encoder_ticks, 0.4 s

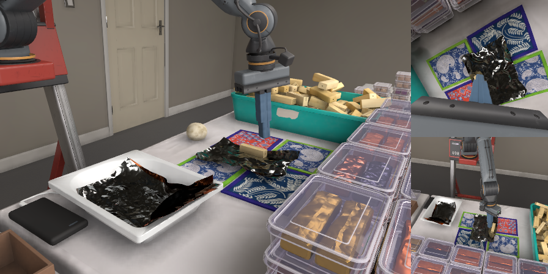R joints -21 46 82 5 44 51, 725 270 85, 10 11 -99, -56 -82 -15, 0. Torso joints 591. Camera 1018 -476 352, -50 79 -34, 84 55 4
1814,2572,2984,2110,2550,2632,0,591

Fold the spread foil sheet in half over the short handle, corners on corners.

1827,2592,2945,2114,2558,2770,0,591
